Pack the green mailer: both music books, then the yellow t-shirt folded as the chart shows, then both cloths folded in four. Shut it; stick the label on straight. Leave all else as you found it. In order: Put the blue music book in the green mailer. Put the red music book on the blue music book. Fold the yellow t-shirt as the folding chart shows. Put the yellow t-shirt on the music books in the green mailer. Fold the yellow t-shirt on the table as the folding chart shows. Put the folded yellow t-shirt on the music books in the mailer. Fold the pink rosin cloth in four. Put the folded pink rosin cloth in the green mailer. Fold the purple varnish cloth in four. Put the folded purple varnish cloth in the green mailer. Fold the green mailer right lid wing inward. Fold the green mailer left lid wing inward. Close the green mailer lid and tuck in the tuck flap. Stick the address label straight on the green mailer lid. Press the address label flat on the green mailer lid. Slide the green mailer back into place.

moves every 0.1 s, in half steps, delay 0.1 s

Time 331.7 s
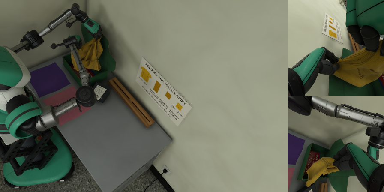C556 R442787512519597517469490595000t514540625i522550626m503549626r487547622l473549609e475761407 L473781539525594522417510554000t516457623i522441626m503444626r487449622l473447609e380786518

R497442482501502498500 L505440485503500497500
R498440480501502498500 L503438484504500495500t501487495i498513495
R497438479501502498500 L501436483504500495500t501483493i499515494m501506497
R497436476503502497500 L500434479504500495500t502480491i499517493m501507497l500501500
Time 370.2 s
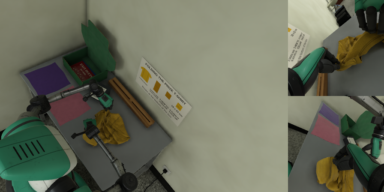C556 R477853403505600504466498594000t518548621i516560626m503553624r487550622l472551610e537810313 L505851444509599508417503556000t515459626i521446627m502449626r487453621l473451609e408820422

R509468502501502498500 L530466499
R506476502501502498500 L520476498503498497500
R503488500 L510488498
hold
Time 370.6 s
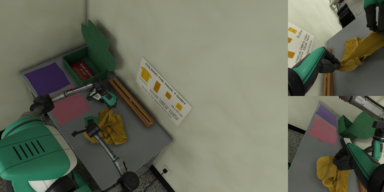C556 R478848404505600504467498594000t518548621i516560626m503553624r487550622l472551610e538807313 L509846444510599510416503555000t515459626i521446627m502449626r487453621l473451609e412818422

hold
hold
hold
hold
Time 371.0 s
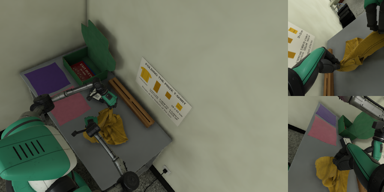C556 R478848404506600504467498594000t518548621i516560626m503553624r487550622l472551610e539807313 L509846444511599510416504555000t515459626i521446627m502449626r487453621l473451609e412818423

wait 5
R503490497 L507488495
R508478494 L513478490
R512466489 L519466484
R513460488 L523460480501498498500
R514452486501500498500 L527452478
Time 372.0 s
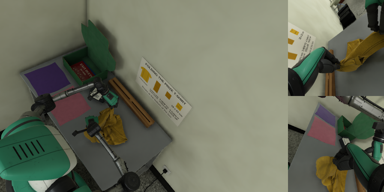C556 R480842402506600505467497594000t518548621i516560626m503553624r487550622l472551610e540805312 L513840441511599510416504554000t515459626i521446627m502449626r487453621l473451609e415817423

R516448485 L531448476
R518442482 L535442475501500498500
R520440480t501522488 L537440471503498497500
R523436480501500498500 L536438470503498497500
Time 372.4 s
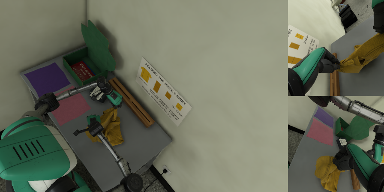C556 R484832399506600505467497594000t518549621i516560626m503553624r487550622l472551610e544800309 L519830437512599511416504554000t515459626i521446627m502449626r487453621l473451609e422814424

R521436478 L536436467
R522434477r500499500 L537436469503500497500
R522436477498500499500 L537436469
R522438477500500497500e516464482 L536438467501500496500
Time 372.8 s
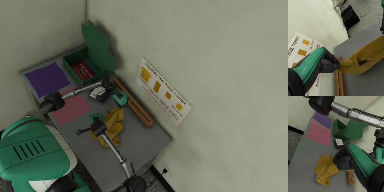C556 R489819394507600506467496594000t519549621i516561626m503552624r487550622l472551610e547794306 L527817431513598513416504554000t515459626i521446627m502449626r487453621l473451609e431809424

R521440476 L534440466501500496500
R522442474 L531444466504500495500
R522444471501500498500 L530444468504500495500
R524442468 L530442465502500494500
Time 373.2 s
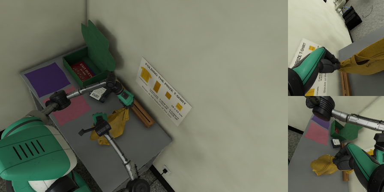C556 R493807389508599507467497594000t519549621i515561626m503552624r487549622l472551610e549788302 L534805424516598515416506554000t515459626i521446627m502449626r487453621l473451609e439803423

R527438465501500498500 L532440462502500491500
R531436461501500498500 L535438459501500490500
R532436459 L535436459502502488500
R532436456501500498500 L535436456502502488500
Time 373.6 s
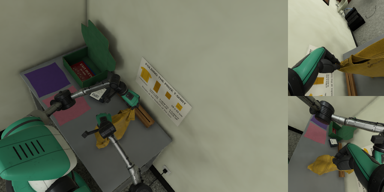C556 R500794382510599508467495594000t519549621i515561626m503552624r487549622l472551610e552783295 L541792416521596515416510554000t515459626i521446627m502449626r487453621l473451609e446797420

R533436455501500496500 L534436458503502487500
R533438455 L534438460503502487500
R534440458501500498500 L532442462500502487500
R531444461501500498500 L531446463500502487500
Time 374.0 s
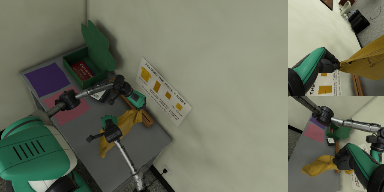C556 R507781373512599510467495594000t519549621i515561626m503552624r487549622l472551610e553779288 L548779407530594517418516556000t515459626i521446627m502449626r487453621l473451609e453791417

R528450464 L529450467502502488500
R526456467500500497500 L523456470503502490500
R522462471 L519464474502502491500
R515470479501500498500 L515472479501502493500
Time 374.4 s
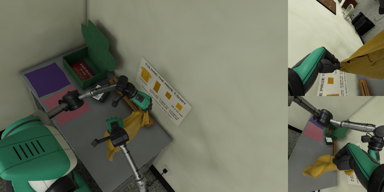C556 R513771366513599511467494594000t520550621i515561626m503552624r487549622l472551610e554776283 L554770401537591518421521557000t515459626i521446627m502449626r487453621l473451609e458786414

R510478485 L512478486500500494500
R505488491
Rt500521488 L501496498
hold
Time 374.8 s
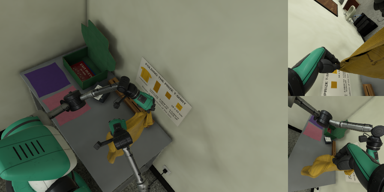C556 R515768363513598511467494594000t520550621i515561626m503552624r487549622l472551610e554775282 L556766398540590517421523557000t515459626i521446627m502449626r487453621l473451609e459784413

hold
hold
hold
hold
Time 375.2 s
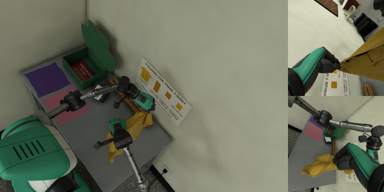C556 R515768363513598511467494594000t520550621i515560626m503552624r487549622l472551610e554775282 L556766398540590517421524557000t515459626i521446627m502449626r487453621l473451609e459784413

hold
hold
hold
hold
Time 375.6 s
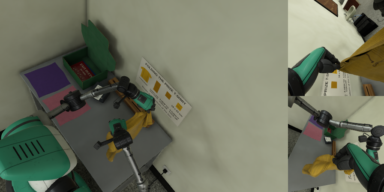C556 R515768363513598511467494594000t520550621i515560626m503552624r487549622l472551610e554775282 L556766398540590517421524557000t515459626i521446627m502449626r487453621l473451609e459784413

hold
hold
hold
R508500491 L508500491500502497500
